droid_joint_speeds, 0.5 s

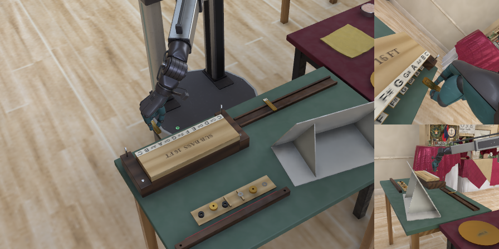R joints 39 78 193 -33 -58 63, 579 -519 102, -1 1 -100, 2 -100 -1, 0, tips 15 36 122, 16 63 122, 7 32 70, -8 28 64, -17 31 56. Torso joints 696. Base. Camera 1743 -938 1334, -64 30 -71, 48 87 -7

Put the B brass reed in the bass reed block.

[0.13, -0.02, 0.093, 0.03, 0.08, -0.10, 0.99, 0.003, 0.000, 0.002, 0.000, 0.000, 0.000, 0.000, 0.000, 0.000, 0.000, 0.000, 0.000, 0.000, 0.000, 0.000, 0.000, 0.000, 0.000, 0.000]
